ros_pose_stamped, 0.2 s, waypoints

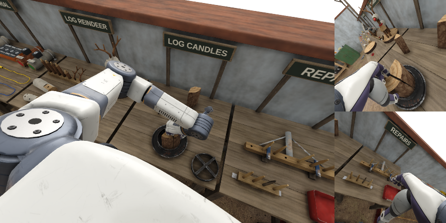R 356 -353 1130, 0 0 -100, 100 0 0, 96, tips 15 -12 123, 21 106 124, 4 106 125, -13 107 122, -28 104 102. L 408 199 952, 0 1 -100, -6 -100 -1, 33, tips 15 -13 124, 15 -80 125, 6 -43 69, -10 -41 60, -22 -40 54. Base. Head 35 55. Camera 109 41 1601, 47 33 -82, 57 -82 0
right_pose: {position: {x: 0.3557, y: -0.3527, z: 1.1298}, orientation: {x: -0.707, y: -0.707, z: 0.000, w: 0.001}}
right_gripper: {position: 0.0960}
right_thumb: {thumb_x: 0.0149, thumb_y: -0.0120, thumb_z: 0.1231}
right_index: {index_x: 0.0211, index_y: 0.1056, index_z: 0.1242}
right_middle: {middle_x: 0.0039, middle_y: 0.1063, middle_z: 0.1253}
right_ring: {ring_x: -0.0125, ring_y: 0.1067, ring_z: 0.1216}
right_little: {little_x: -0.0281, little_y: 0.1044, little_z: 0.1022}
left_pose: {position: {x: 0.4077, y: 0.1992, z: 0.9520}, orientation: {x: -1.000, y: 0.031, z: -0.002, w: 0.006}}
left_gripper: {position: 0.0335}
left_thumb: {thumb_x: 0.0145, thumb_y: -0.0130, thumb_z: 0.1243}
left_index: {index_x: 0.0147, index_y: -0.0798, index_z: 0.1253}
left_middle: {middle_x: 0.0063, middle_y: -0.0432, middle_z: 0.0694}
left_ring: {ring_x: -0.0098, ring_y: -0.0414, ring_z: 0.0600}
left_little: {little_x: -0.0216, little_y: -0.0405, little_z: 0.0544}
base: {forward: 0.0000, left: 0.0000, turn_left: 0.000}
head: {pan: 0.610, tilt: 0.958}

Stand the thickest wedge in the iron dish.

left_pose: {position: {x: 0.4077, y: 0.1992, z: 0.9690}, orientation: {x: -1.000, y: 0.031, z: -0.002, w: 0.006}}
left_gripper: {position: 0.0328}
left_thumb: {thumb_x: 0.0149, thumb_y: -0.0139, thumb_z: 0.1243}
left_index: {index_x: 0.0147, index_y: -0.0795, index_z: 0.1253}
left_middle: {middle_x: 0.0063, middle_y: -0.0439, middle_z: 0.0731}
left_ring: {ring_x: -0.0098, ring_y: -0.0414, ring_z: 0.0640}
left_little: {little_x: -0.0215, little_y: -0.0397, little_z: 0.0562}
